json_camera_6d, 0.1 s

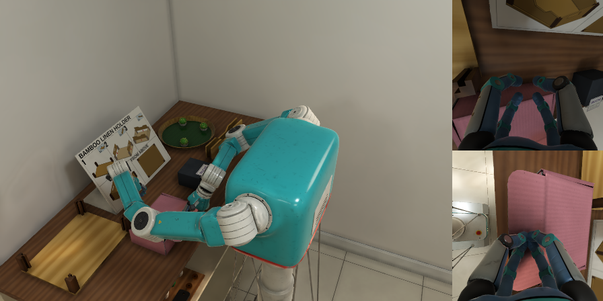R -142 261 1592, -46 80 39, -39 -58 71, 1, tips 0 -7 124, 7 0 124, 0 7 124, -6 0 123. L -358 183 1675, 10 52 85, -37 -77 52, 26, tips 0 20 123, 20 0 123, 0 -20 123, -20 0 123. Base. Camera 1261, -2 -80 -60
{"right": {"position": [-0.142, 0.261, 1.592], "rotation": [-0.796, -0.174, -0.580, -0.393, -0.580, 0.714], "gripper": 0.001, "thumb": [0.000, -0.007, 0.124], "index": [0.007, 0.000, 0.124], "middle": [0.000, 0.007, 0.124], "ring": [-0.006, 0.000, 0.123]}, "left": {"position": [-0.358, 0.183, 1.675], "rotation": [-0.924, 0.365, -0.112, -0.368, -0.772, 0.518], "gripper": 0.026, "thumb": [0.000, 0.020, 0.123], "index": [0.020, 0.000, 0.123], "middle": [0.000, -0.020, 0.123], "ring": [-0.020, 0.000, 0.123]}, "base": [0.000, 0.000, 0.000]}

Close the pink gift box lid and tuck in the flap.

{"right": {"position": [-0.141, 0.264, 1.593], "rotation": [-0.792, -0.177, -0.584, -0.393, -0.585, 0.709], "gripper": 0.000, "thumb": [0.000, -0.002, 0.121], "index": [0.000, 0.000, 0.121], "middle": [0.000, 0.000, 0.121], "ring": [-0.002, 0.000, 0.121]}, "left": {"position": [-0.356, 0.186, 1.683], "rotation": [-0.928, 0.359, -0.102, -0.357, -0.774, 0.523], "gripper": 0.026, "thumb": [0.000, 0.020, 0.123], "index": [0.019, 0.000, 0.123], "middle": [0.000, -0.020, 0.123], "ring": [-0.019, 0.000, 0.124]}, "base": [0.000, 0.000, 0.000]}
